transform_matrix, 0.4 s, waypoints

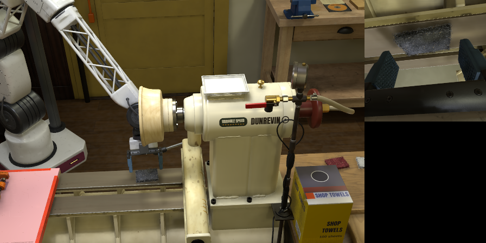R 702 95 940, 32 -27 -91, 64 77 0, 94. Camera 1641 -670 1992, -57 58 -58, 73 68 -3
matrix: -0.695 0.643 0.322 0.702 0.583 0.766 -0.271 0.095 -0.421 0.000 -0.907 0.940; gripper: 0.094

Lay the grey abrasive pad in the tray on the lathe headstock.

matrix: -0.700 0.636 0.325 0.710 0.577 0.771 -0.268 0.089 -0.421 0.000 -0.907 0.928
